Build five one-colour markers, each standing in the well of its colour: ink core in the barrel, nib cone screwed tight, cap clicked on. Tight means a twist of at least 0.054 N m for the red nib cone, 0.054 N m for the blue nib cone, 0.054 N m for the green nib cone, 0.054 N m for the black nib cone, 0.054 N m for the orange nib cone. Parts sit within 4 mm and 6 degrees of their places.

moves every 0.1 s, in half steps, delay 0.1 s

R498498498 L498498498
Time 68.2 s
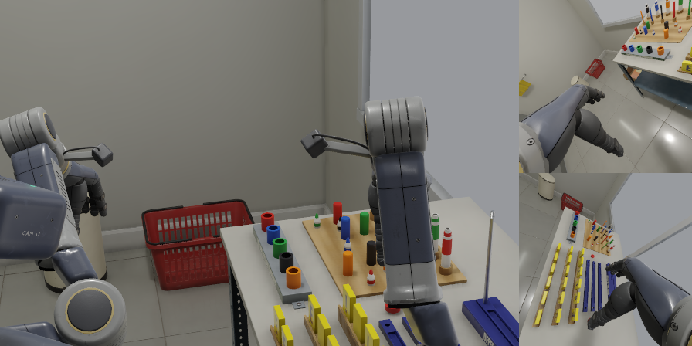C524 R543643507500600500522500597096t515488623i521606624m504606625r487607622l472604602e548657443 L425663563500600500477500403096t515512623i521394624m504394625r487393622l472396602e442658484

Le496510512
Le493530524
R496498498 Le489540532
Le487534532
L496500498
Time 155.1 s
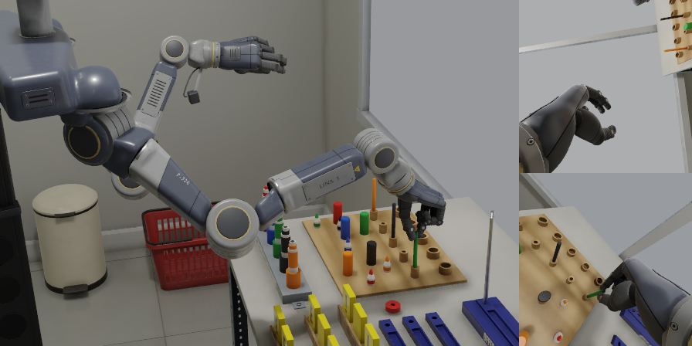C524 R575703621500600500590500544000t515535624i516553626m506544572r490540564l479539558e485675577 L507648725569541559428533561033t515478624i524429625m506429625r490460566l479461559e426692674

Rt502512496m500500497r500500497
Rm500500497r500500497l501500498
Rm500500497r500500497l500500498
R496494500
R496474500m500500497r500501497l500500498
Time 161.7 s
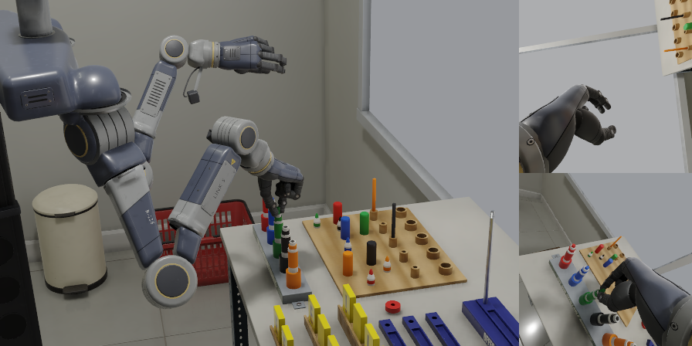C524 R507697641502600503575496566000t515536624i516554626m506545562r490543556l478541551e456698572 L507648725569541559428533561033t515478624i524429625m506429625r490460566l479461559e426692674

hold
Rt501506498i501494498
R496498500500502500500t500500501i500499500
R496498500500504500500t500499500i500501500
R500496502t500498500i500502500
R508484504498502500500t500497499i499504499
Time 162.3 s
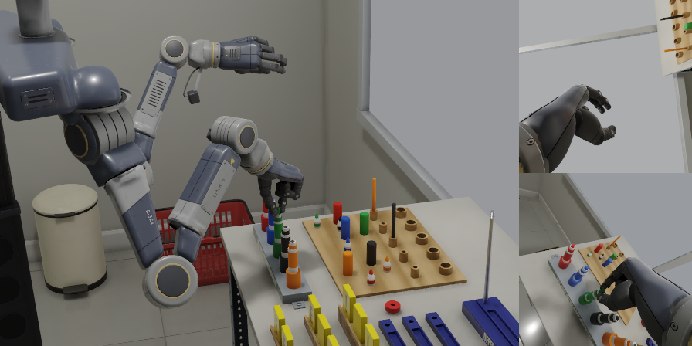C524 R507697641502600503576497564001t515534625i516555626m506545562r490543556l478541551e456698572 L507648725569541559428533561033t515478624i524429625m506429625r490460566l479461559e426692674

R520470505498504500500t500492499i498511499m500500502r500499502l500499501
R548472511500506500500t500492500i499511500m500497504r500497503l501497503
R577482518500508500500t500496500m500500505r500499505l501498505
R593494521498510500500i500503500m500498505r500499504e558460514
R597500521498512500500m500500507e553462516
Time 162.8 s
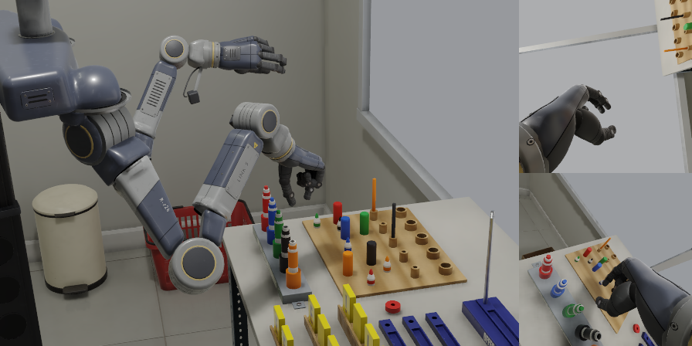C524 R521692644501600502580498560014t515526624i515567626m507544567r490541560l479539555e468691573 L507648725569541559428533561033t515478624i524429625m506429625r490460566l479461559e426692674

R597504519498512498500r500500502l500501503e547466523
R597508519500512498500m500501504r500500502e545468527
R597510521500512500500r500500502l500500502
R597510521498510500500r500500502l500500501
R595510521498510498500r500500502
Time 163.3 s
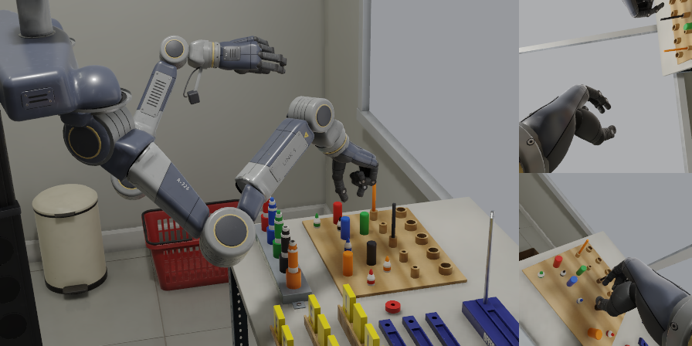C524 R549694649499600501586500551014t515527624i515567625m507543573r490541564l478540558e482680580 L507648725569541559428533561033t515478624i524429625m506429625r490460566l479461559e426692674

R591512519500512498500r500500502l501500501
R572516514500510498500
R550520509498506498500
R524528503
R506532502e494508500
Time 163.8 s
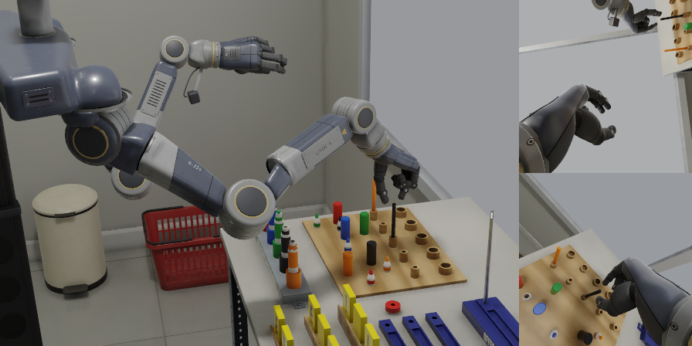C524 R569699653499600499590501544014t515527624i515567625m507543573r490541566l479539559e491672591 L507648725569541559428533561033t515478624i524429625m506429625r490460566l479461559e426692674

R498524500e496506496
R498508500
R496502500
hold
hold
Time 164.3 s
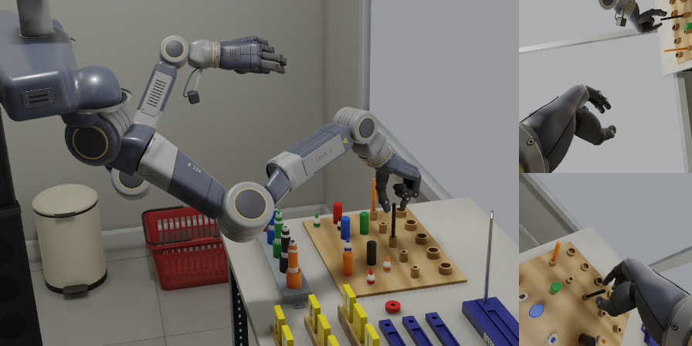C524 R569703653500600499590501544014t515527624i515567625m507543573r490541566l479539559e490674591 L507648725569541559428533561033t515478624i524429625m506429625r490460566l479461559e426692673

hold
R496496500502500498500t500503501i500495500
R494496502
Rt500504500i500495500
Rt500505500i501494500
Rt500505500i501495500
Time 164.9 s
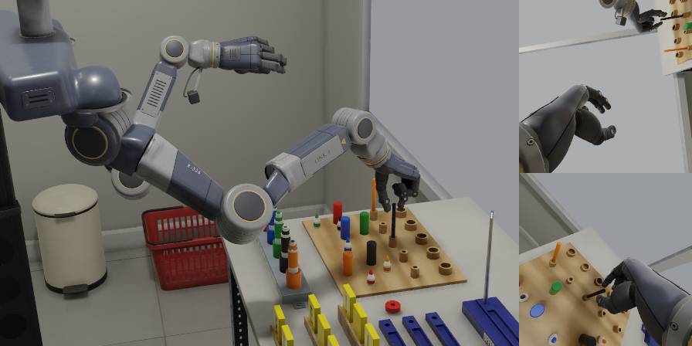C524 R569703653501600500590499544008t515530625i515562626m507543574r490541566l479539559e490674590 L507648725569541559428533561033t515478624i524429625m506429625r490460566l479461559e426692674

Rt500505500i501494500
Rt500505500i501494500m500500501
Rt500505500i501494500
Rt500502499i500497499
Rt500506497i500494497m500500499r500500499l500500499
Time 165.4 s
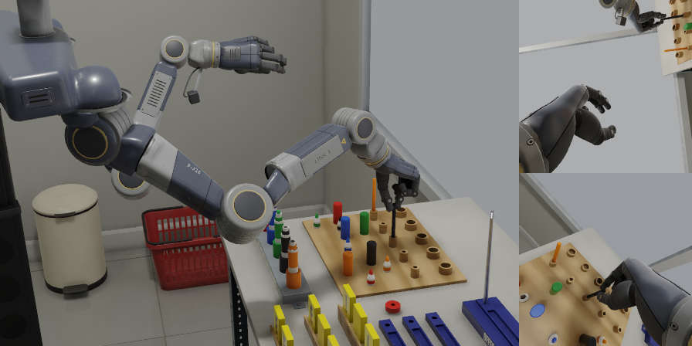C524 R569703653500600500590499544000t515536625i517555627m507543574r490541566l479539559e490674590 L507648725569541559428533561033t515478624i524429625m506429625r490460566l479461559e426692674

Rt501511496i501490496m500500497r500500497l500500497
Rt501513496i502489496
Rt501511497i502489496m500500497r500500497l501500497
Rm500500497r500500497
R498494500m500500497l501501498
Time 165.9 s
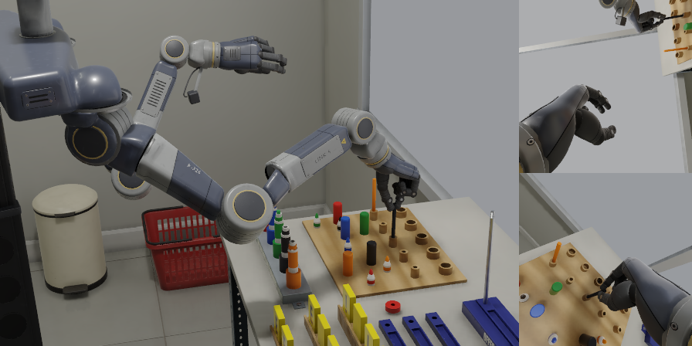C524 R569703653500600500590500544000t515537624i516555626m507544571r490541562l479540556e490674590 L507648725569541559428533561033t515478624i524429625m506429625r490460566l479461559e426692674

R498476500m500500497r500500497l500500498
R494456498
R480452489504498502500t502511496m500500497r500501497l500500498
R465456477510496504500
R445460462514492508500m500500497l500501498
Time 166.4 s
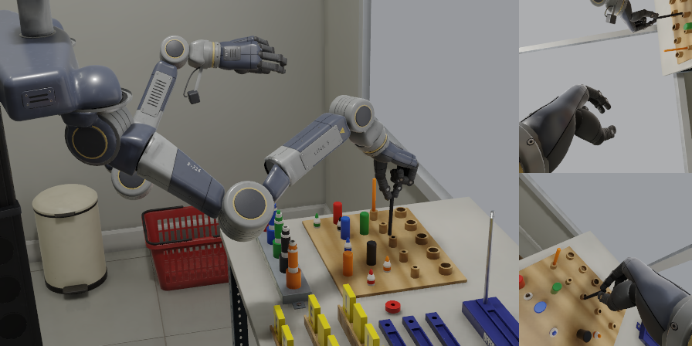C524 R566695652500600503589499545000t515537624i516554626m507544566r490541558l479540553e490672589 L507648725569541559428533561033t515478624i524429625m506429625r490460566l479461559e426692674

R429460450516490510500m500500497r499501498
R422462444518490511500e462524447
R420464444520488513500m500501499r499501499l500501499e460522449
R420466444520486513500
R420468444520488515500
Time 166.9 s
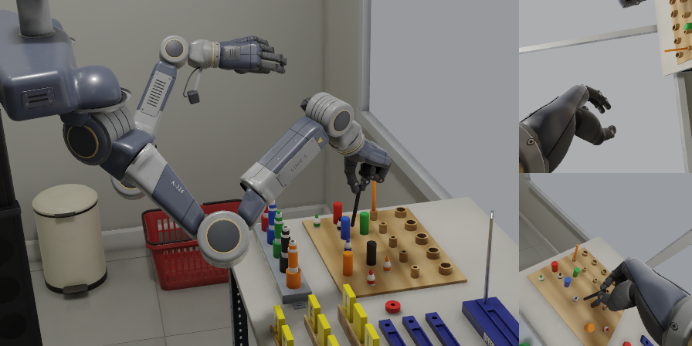C524 R546684638489598520585499553000t515537624i516554626m507544563r490542556l478541551e481679576 L507648725569541559428533561033t515478624i524429625m506429625r490460566l479461559e426691674

R420470444518488515500
R420470444518486515500
R420472444518488515500e461516473
R422478446518488515500e461516473
R441490458514490514500e465510475
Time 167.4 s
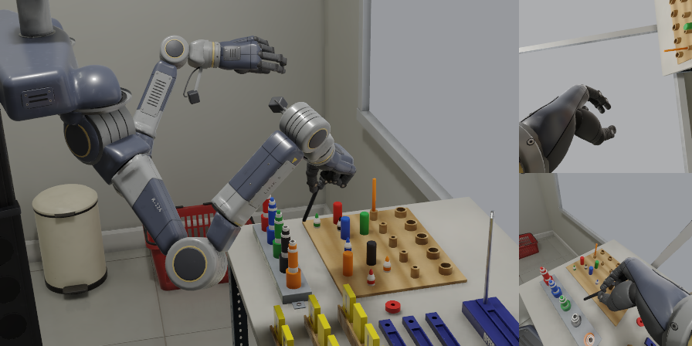C524 R524676623474590535578498562000t515537624i516554626m507545563r489542556l478542551e469686568 L507648725569541559428533561033t515478624i524429625m506429625r490460566l479461559e426691674

R461502473508494510500e471502477
R478504489504496506500e484500484
R490500496
R496498500
hold
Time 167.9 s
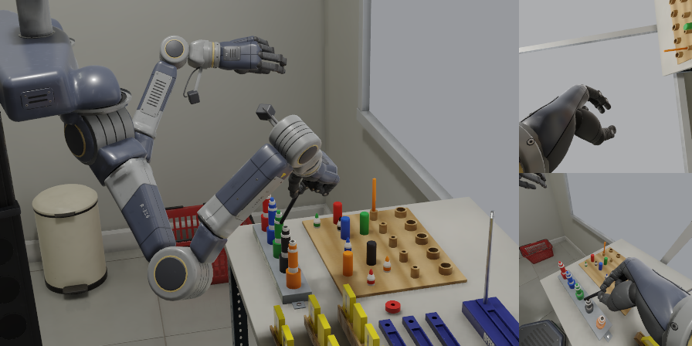C524 R517676618468586539576499565000t515537624i516554626m507545563r489542556l478542551e462687563 L507648725569541559428533561033t515478624i524429625m506429625r490460566l479461559e426692674

hold
R498500500
R500502498502504498500
R502504496504506498500
R504504494
R504504494500500498500
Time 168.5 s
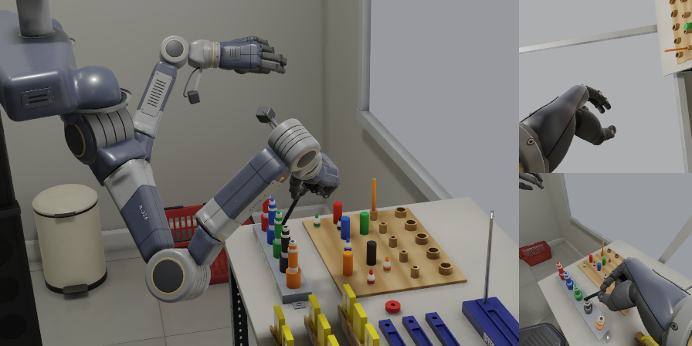C524 R517677617469586541577497563000t515537624i516554626m507545563r489542556l478542551e461689563 L507648725569541559428533561033t515478624i524429625m506429625r490460566l479461559e426692674

R502504494498500498500
R500502498496500496500
R494498504494500494500
R490494510492500492500
R488492512490500490500
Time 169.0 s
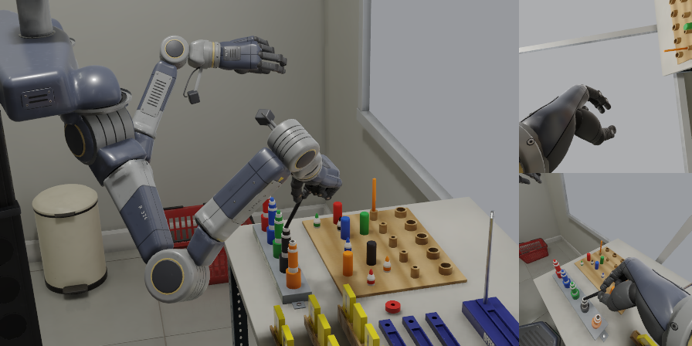C524 R518678616472588538577497563000t515537624i516554626m507545563r489542556l478542551e461689563 L507648725569541559428533561033t515478624i524429625m506429625r490460566l479461559e426692674

R488494510490500490500
R488494510492500492500
R488494510492500492500
R488496510490498492500
R488496510490498492500
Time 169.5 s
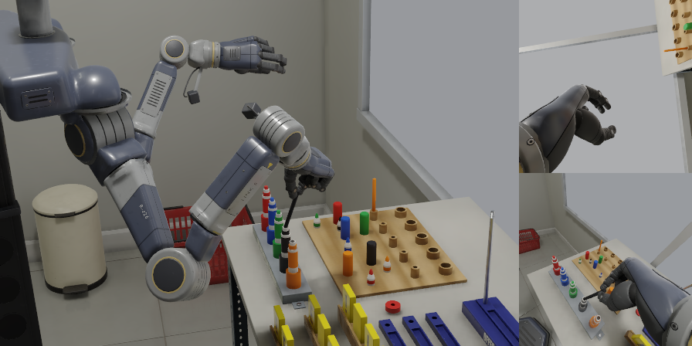C524 R516677619480593530577496564000t515537624i516554626m507545563r489542556l478542551e461688563 L507648725569541559428533561033t515478624i524429625m506429625r490460566l479461559e426692674

R488496510492500490500
R488496510492500490500
R488496510490500492500
R488498512490500492500
R488498512492500492500
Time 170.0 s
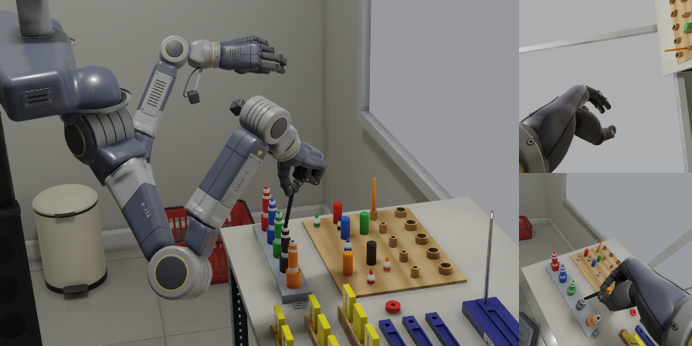C524 R514677621487597520576496565000t515537624i516554626m507545563r489542556l478542551e462687562 L507648725569541559428533561033t515478624i524429625m506429625r490460566l479461559e426692674

R488498510492500490500
R490498508492498492500
hold
hold
hold
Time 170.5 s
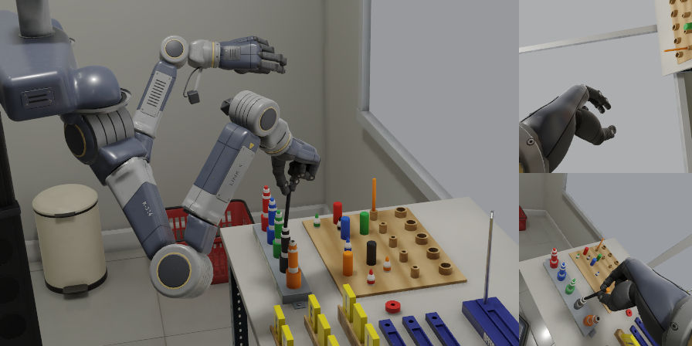C524 R512677623493599514576496565000t515537624i516554626m507545563r489542556l478542551e463687563 L507648725569541559428533561033t515478624i524429625m506429625r490460566l479461559e426692674

R486504514488502488500e502494496
R477510525477502481500
R481526519484500486500
R492544508t503511497i502488496r500501500
R498558500
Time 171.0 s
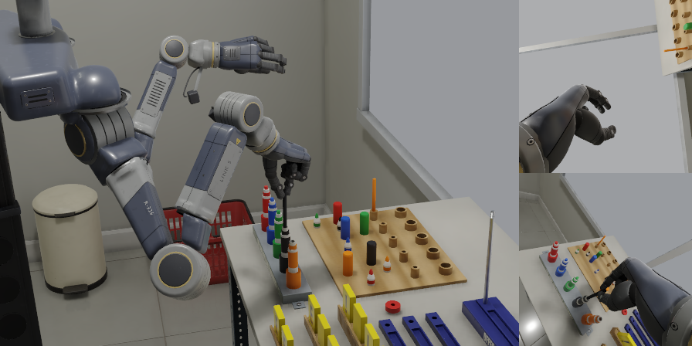C524 R510681626502600503576496565000t515537624i516554626m507545563r489542556l478542551e463687563 L507648725569541559428533561033t515478624i524429625m506429625r490460566l479461559e426692674

R498564500
R496560502500500498500
R496548502
R496526502
hold
